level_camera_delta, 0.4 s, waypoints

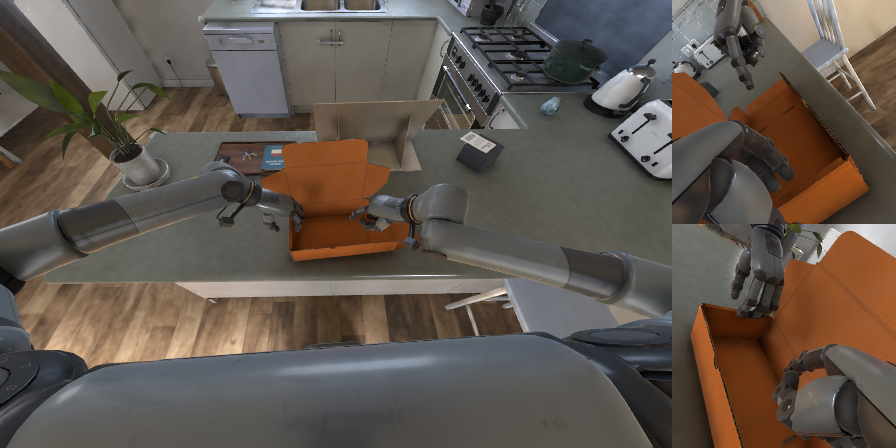R 100 520 320, -9 100 3, -73 -9 67, 0, tips 35 77 95, 30 110 121, 6 40 65, -13 38 59. L -145 555 347, 1 100 -1, -99 1 -14, 40, tips 17 -18 124, 26 -75 125, 6 -75 124, -15 -75 121. Base. Head -4 57. Camera 650, 0 84 54, 100 0 0

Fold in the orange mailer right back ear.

R584517541500485507500t500501499i500500500m500500500r500500500 L481488496500500501499t500499500i500500500m500501499r500499500 B500500500
